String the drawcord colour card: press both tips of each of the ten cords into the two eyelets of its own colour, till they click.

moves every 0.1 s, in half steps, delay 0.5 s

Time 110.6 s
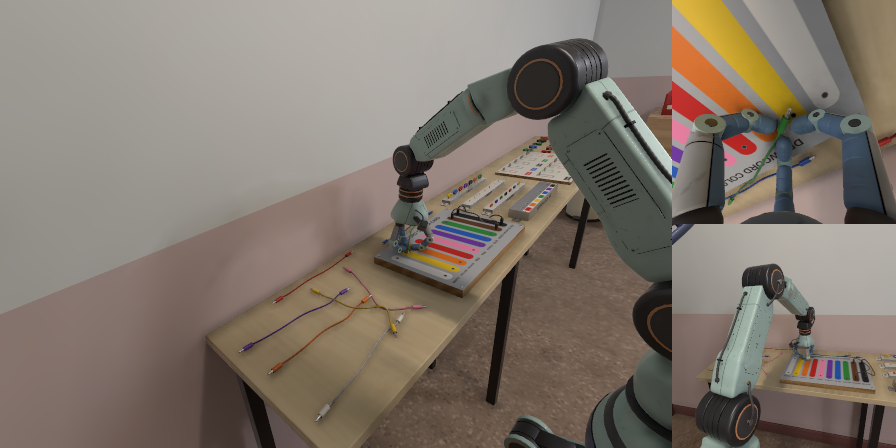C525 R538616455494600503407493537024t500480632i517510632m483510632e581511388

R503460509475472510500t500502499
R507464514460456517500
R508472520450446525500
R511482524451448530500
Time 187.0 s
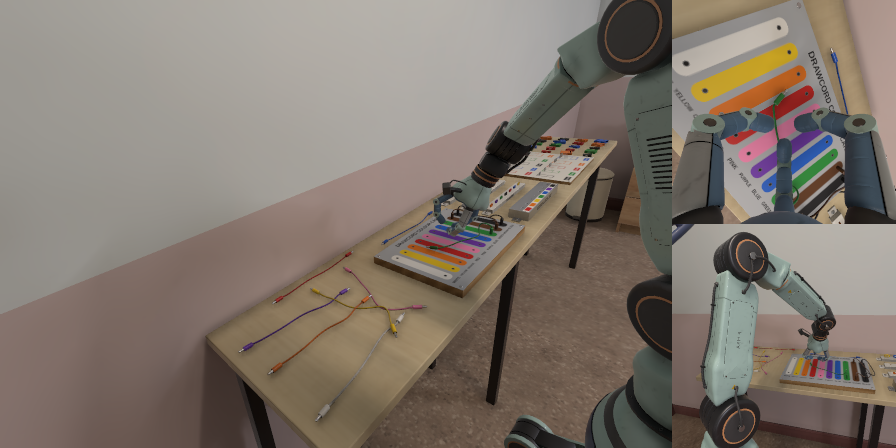C525 R563601451455587520511483598026t500479632i518511633m482511633e599496367

R489514505t500503500i498499500m502498500
R479526510501498498500t500503499i497498498m504498498
R473538511t500508496i489493493m511493493
R475540512t500502499i496498498m504498498
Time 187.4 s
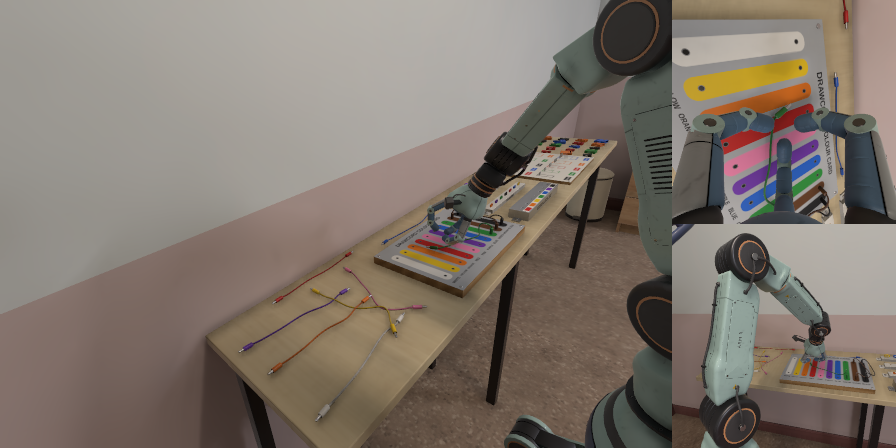C525 R560604449451585521497474596026t500479632i518511633m482511633e599497369

R484536506t500507497i491495495m509495495
R493526503t500497503i504503504m495503504
R500512500500500500500
Rm492504505
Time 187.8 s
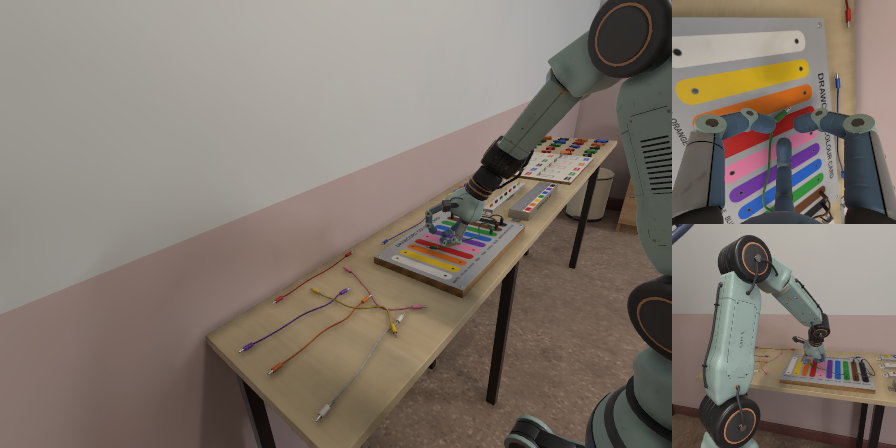C525 R558607450452585521496473596022t500482632i517510632m484509633e598498371

Rm491502506
hold
Rt500498501m497500501
hold
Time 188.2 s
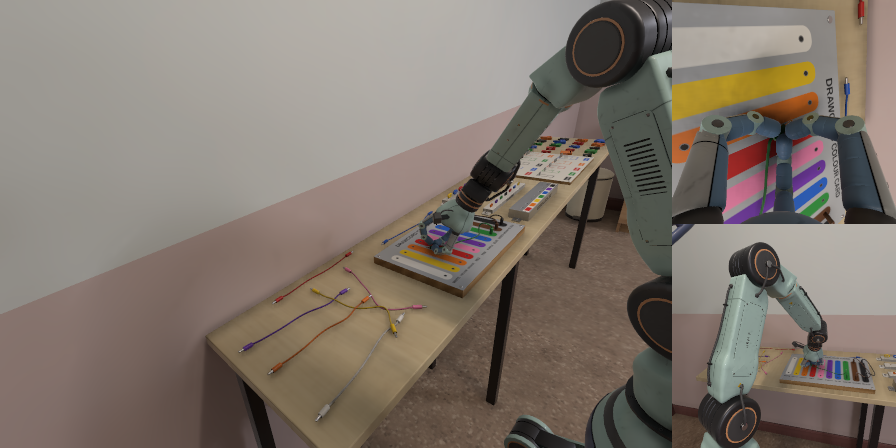C525 R554615452452585521496473596006t500487630i509505628m492506628e596501377

Rt500504501i496497500m503497501
hold
Rt500505500i496497500m504497500
Rt500505500i496498500m504496500
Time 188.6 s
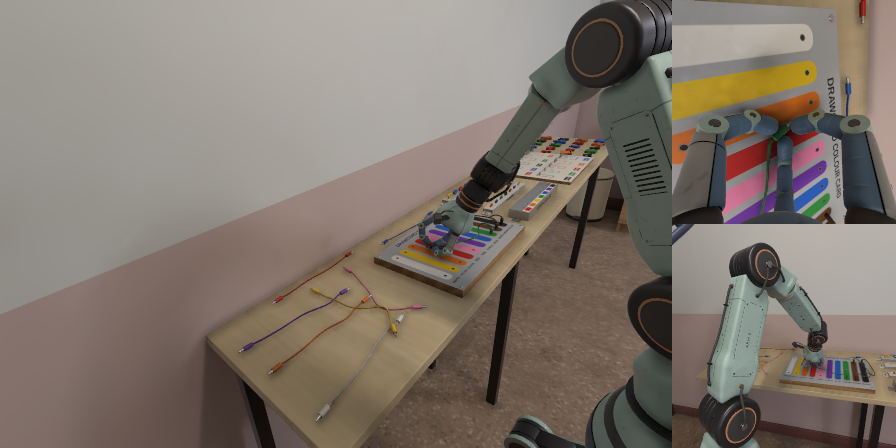C525 R554615452452585521495473596017t500484632i515509632m486509632e596501377

Rt500504500i496498500m504496500
Rt500499500i496498500m500499500
Rt500501498i498499498m502497497
Rt500504497i496497496m504496496
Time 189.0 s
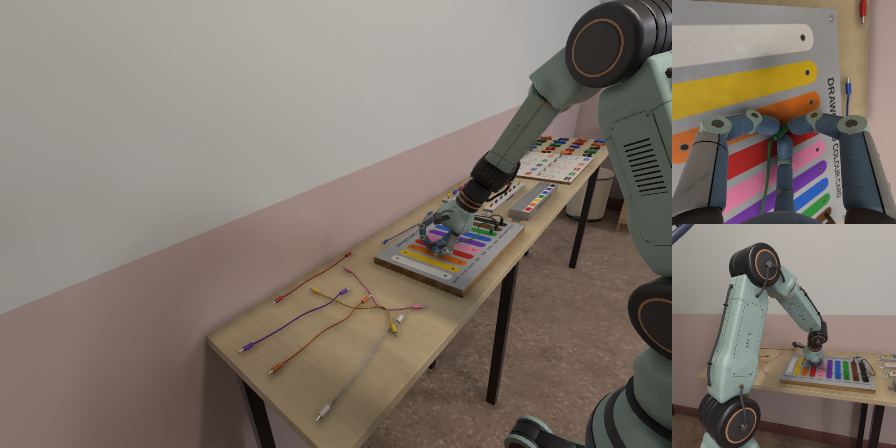C525 R554615452452585521495473596011t500487633i512507633m489508633e596501377

Rt500505497i495497495m505495495
Rm505496496
Ri496498497
Rm505495496
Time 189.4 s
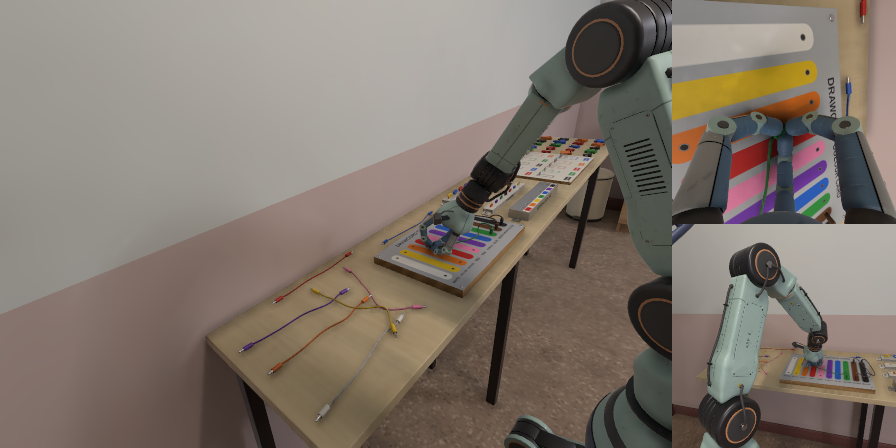C525 R554615452452585521495473596006t500489633i509505634m490507634e596501377

hold
hold
hold
R502486501t500505497m506494495
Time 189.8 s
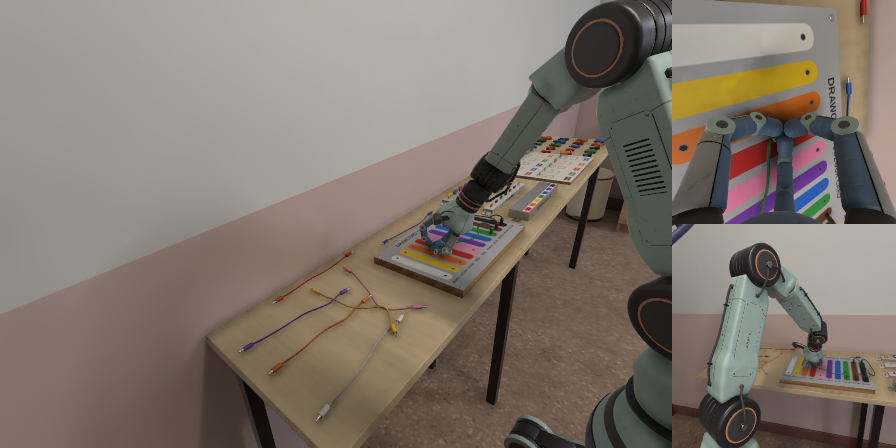C525 R554615452452585521495473596005t500489632i508504631m491507633e596501378

R504468505t500506496i494497496m508493494
R511446517500498493500t500507496
R517432533498498484500t500506496i495497497m507493494
R524430559499496476500
R528434581500496467500
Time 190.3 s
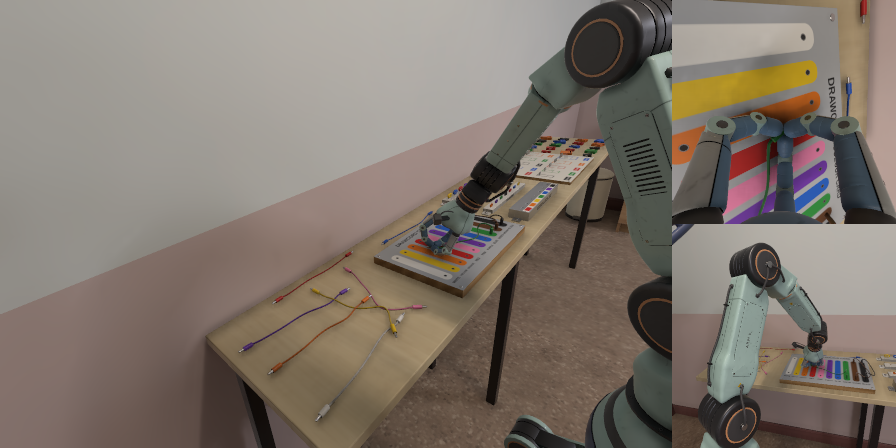C525 R554615452452585521495473596005t500490632i508504631m491507633e596501378

R530438596499496461500i494497496m508493493
R530444599497494457500
R536450598496492455500
R544454596498492453500t500507495
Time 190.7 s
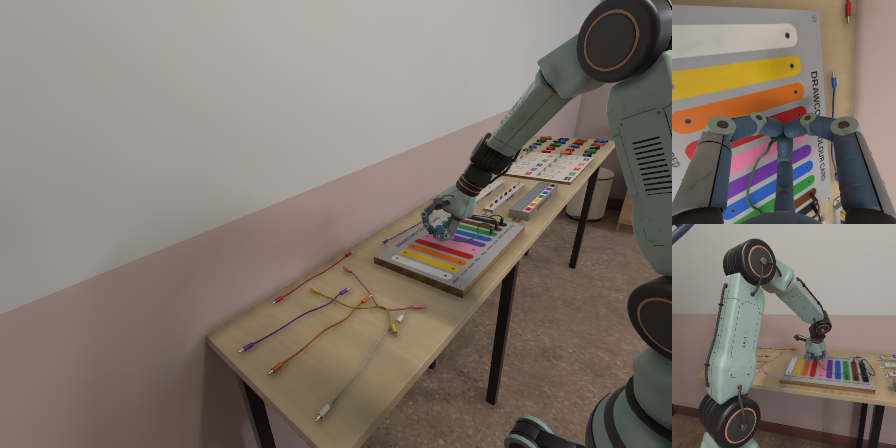C525 R557604456456588520493474596004t500490632i508504631m491507633e597499373

R556462592496492452500
R567472587494492451500
R577484580491492451500
R587492572490494453500
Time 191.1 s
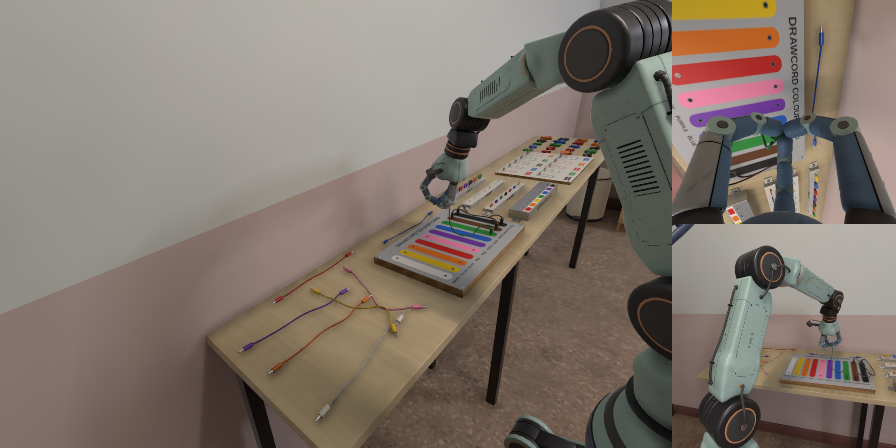C525 R564591475481597518483479596004t500490633i507504631m491507633e595503383

R588500563490494457500
R585504556489494462500
R551524529490494465500i495497496m508492492
R503552495490494465500
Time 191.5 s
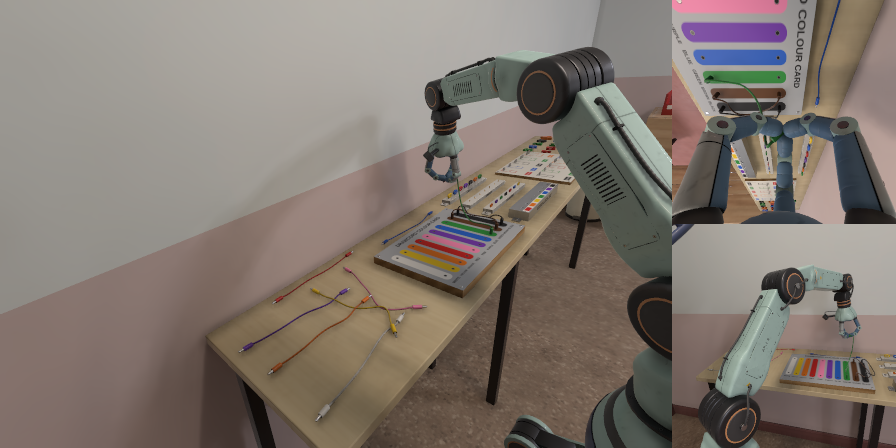C525 R577582494515598514472491595004t500490632i507504631m491507633e591518402

R455562466491494470500
R428566453493496478500i496498498m508492493
R423562446496498488500t500505496i498499499m506494494
R427560447
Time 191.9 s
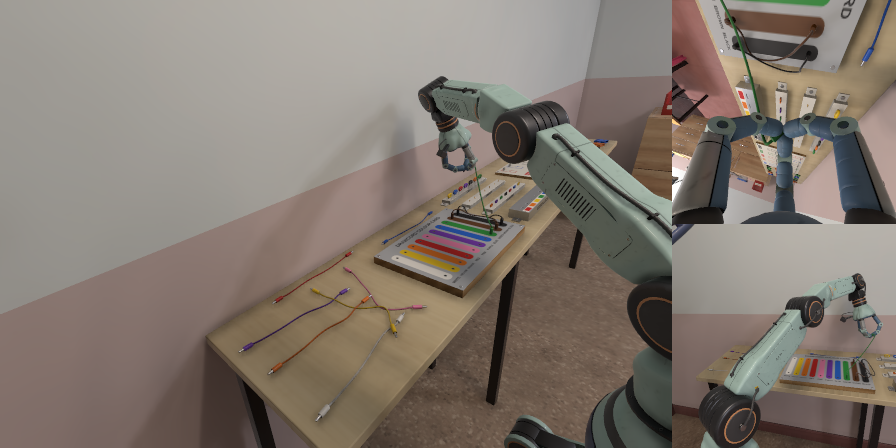C525 R597580508544589508468508594004t500490632i507504631m491507633e591541421

R443554455m507493493
R458550465t500506496m507493494
R472542474t500505496m506493494
R483530482
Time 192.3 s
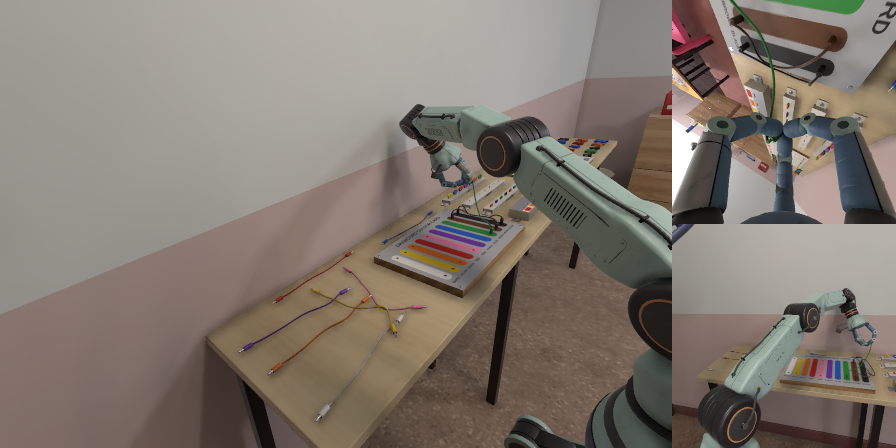C525 R591592503562578504468521592004t500490633i507504631m491506633e582544419

R491516492i499499499
hold
hold
R500500500
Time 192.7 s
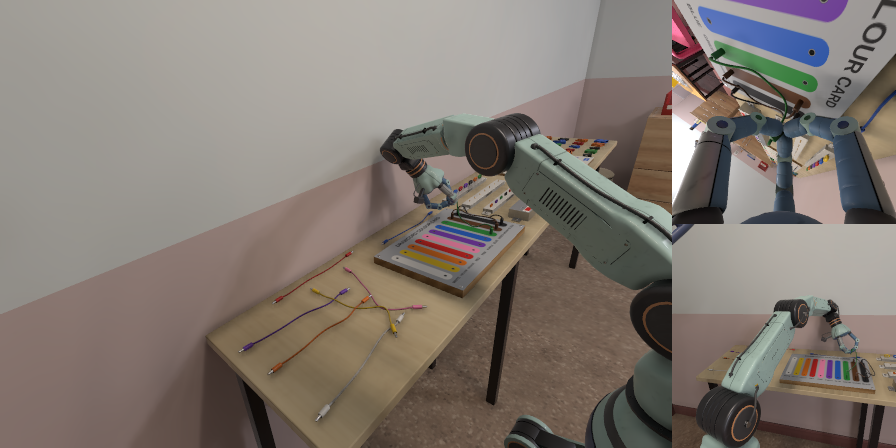C525 R578605492564577503468522592004t500490632i507504631m490506633e575541413

hold
hold
hold
hold
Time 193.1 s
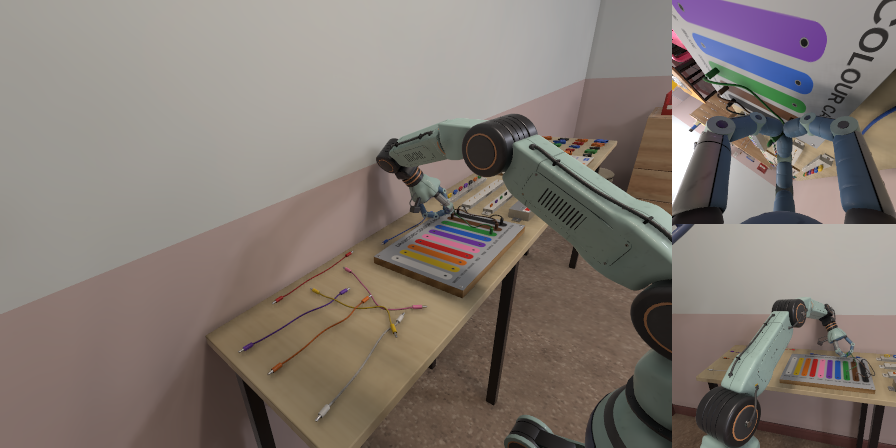C525 R576608491564577503468522592004t500489632i508504631m490506633e574541413

R494514501516498515500
R489526502531496530500
R492520497522496522500
R496512499508498510500t500507496i498499500m508492493
R497508501t500506496i499499500m507493493
R500502500500500500500i499500500
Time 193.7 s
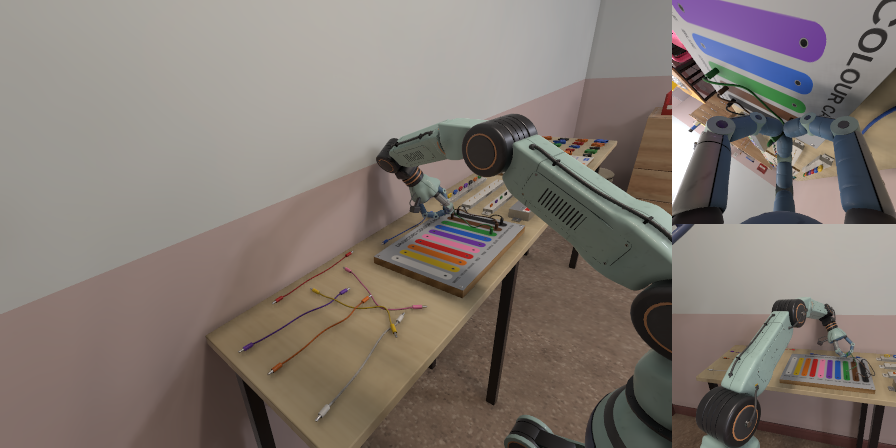C525 R576609491562578505468520592004t500489632i508504631m490506633e575537411

Rm507493494
hold
hold
hold
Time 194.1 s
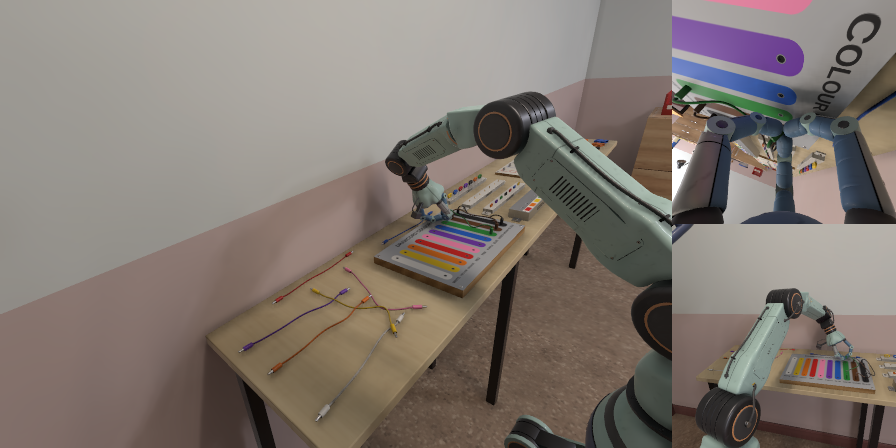C525 R574613491552584517464504593004t500489632i508504631m491506633e577531407

hold
R500502500
hold
hold
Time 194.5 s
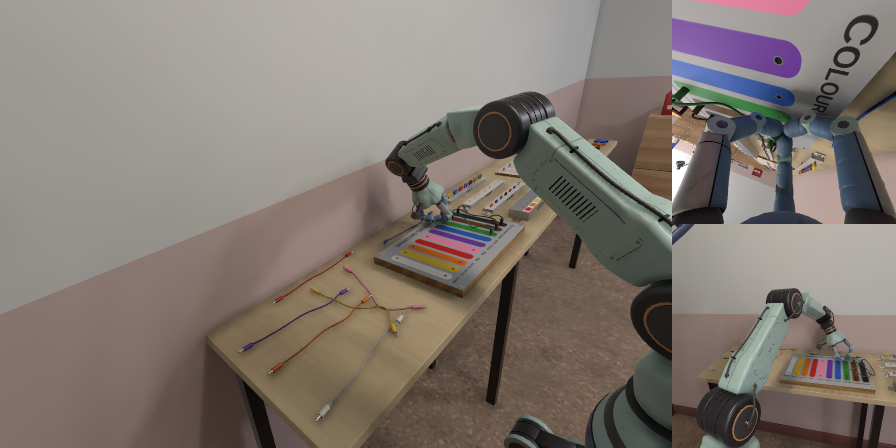C525 R574613491552584517464504593004t500489632i508504632m490506633e577531407

hold
hold
hold
R500502500
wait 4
R500498500
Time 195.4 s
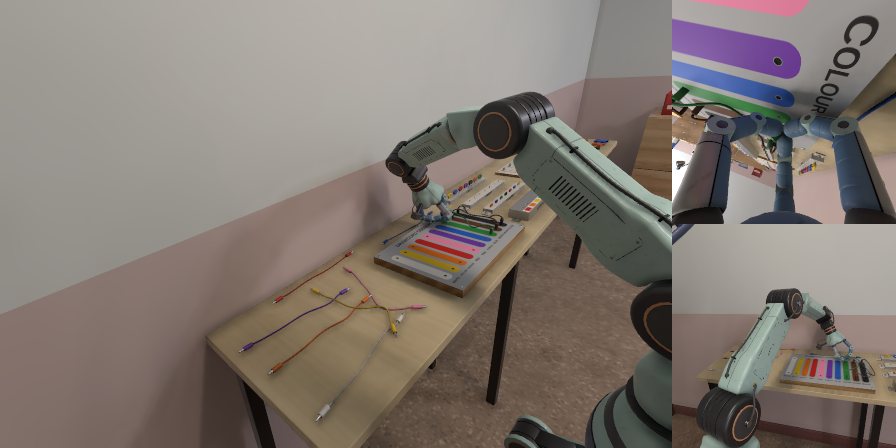C525 R574613491552584517464504593004t500489632i508504632m490506633e577531408

R500496500
R507496497502498508500
R511498495502496516500
R508498496501496513500
R503502499
R500506500499500502500
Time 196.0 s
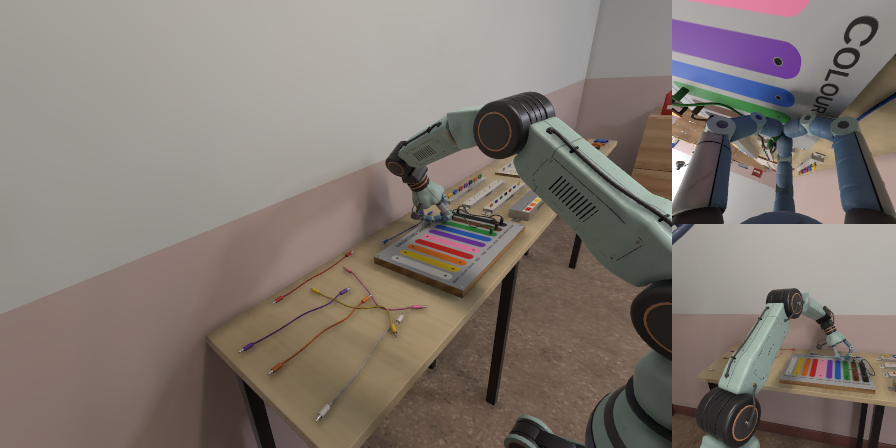C525 R574613491552584516464504593004t500490632i508504632m490506633e577531407

R500506500
R500504500
hold
hold
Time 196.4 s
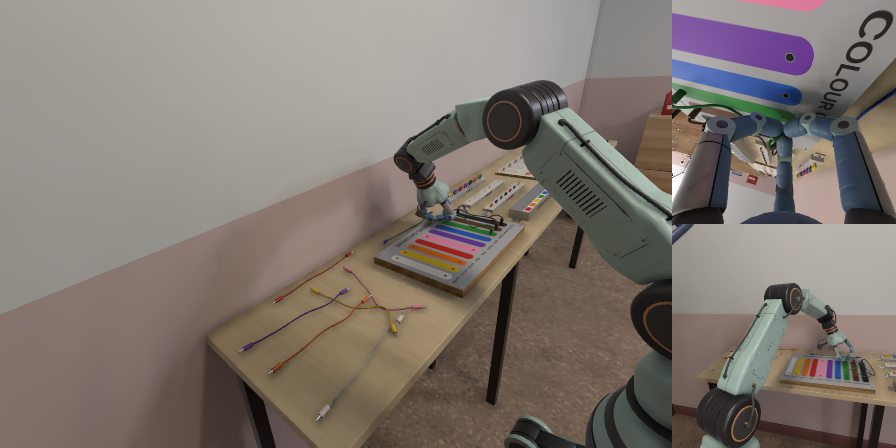C525 R575613491545587519462500593004t500490632i508504632m490506633e580526405

hold
hold
hold
R500498500
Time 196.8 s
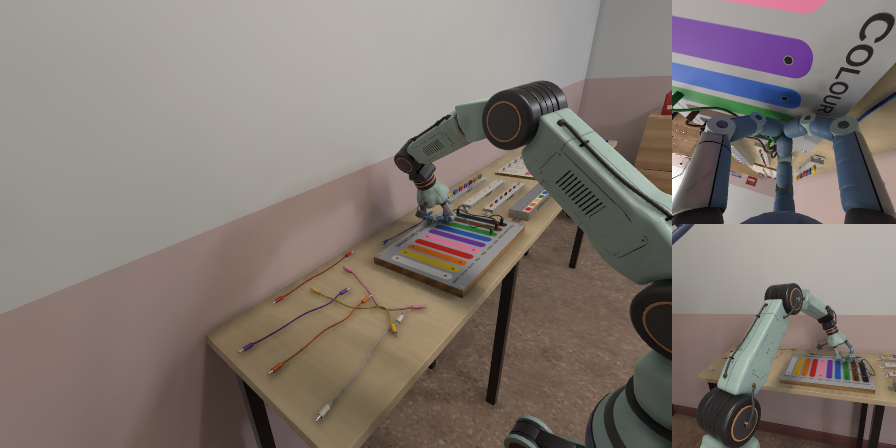C525 R575614491544588518462500593004t500490632i507504631m490506633e580527405

R500496500
R500496500494500506500i500499501m507492493
R498498499489498509500
R500502500493498507500
R500504500m506493494
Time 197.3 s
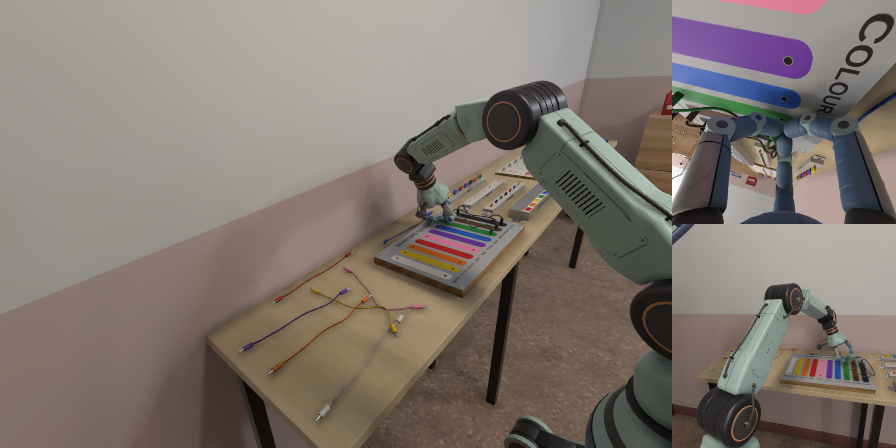C525 R575614491544588518462500593004t500489632i507504631m490506633e580527405

R500504500
R500504500
R500504500
Rm508493493
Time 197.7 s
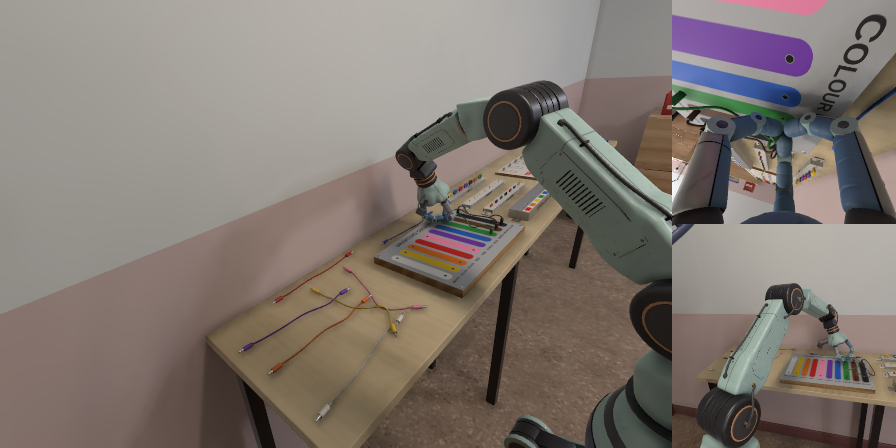C525 R575613490541590514461503592005t500489633i508504632m490506633e581527406

Rt500507495i498499499m509492492
Ri497499498
Ri496498498m509492491
Ri498500500m508493493
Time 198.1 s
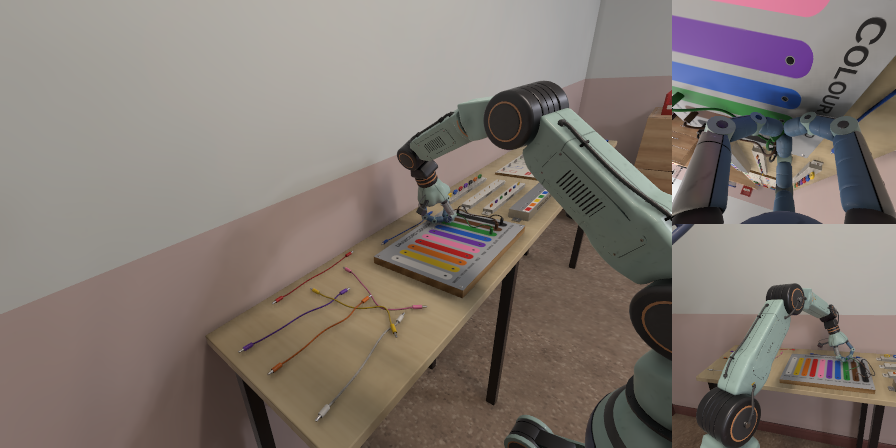C525 R575614490540591514461503592005t500489632i508504632m490506633e581527406

Rt500505496i500501501m507493493
hold
Rt500506496
hold
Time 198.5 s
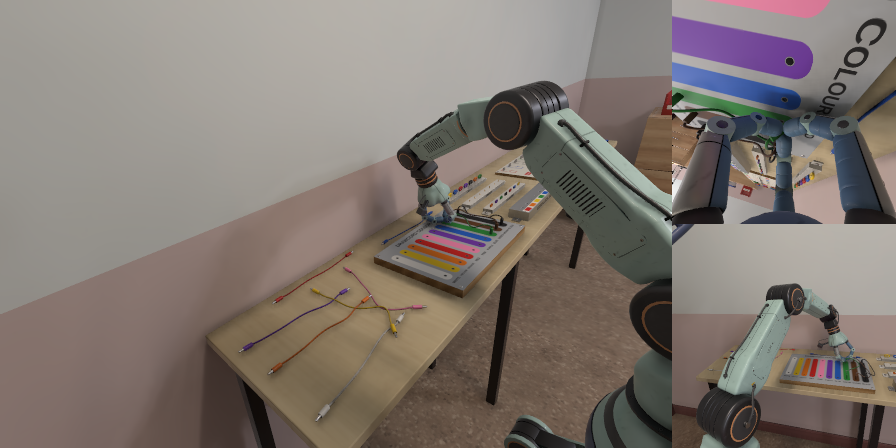C525 R575614490540591514461503592004t500490632i508503631m490506633e581527406

R500498500
R499494502
R499496502495500504500
R498498499491500506500
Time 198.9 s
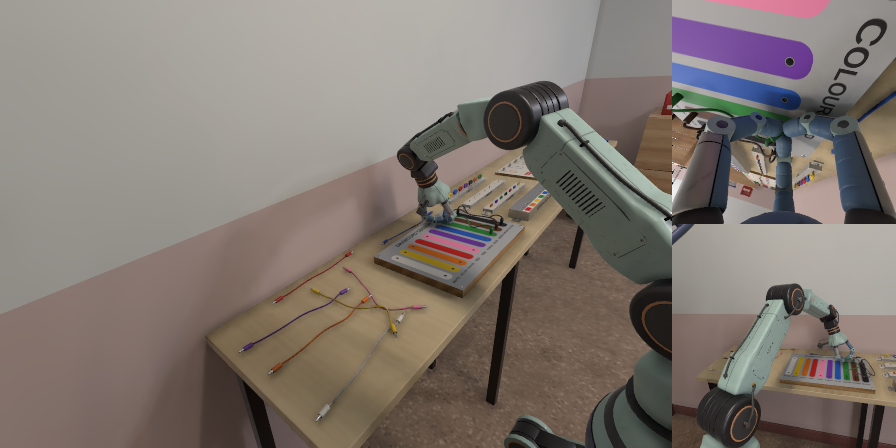C525 R575614490540591514461503592005t500489632i508504632m490506633e581527406

R498502499494500506500
R498504499
R500504500
R502504501
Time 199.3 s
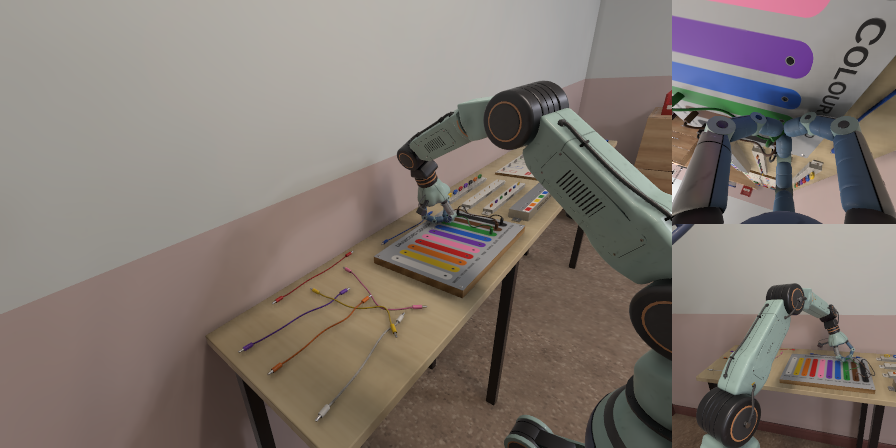C525 R575614491540591514461503592005t500490632i508504632m490506632e581527407

hold
R500504500
Ri498499500m508493493
Rt499507495i497498499m509493492
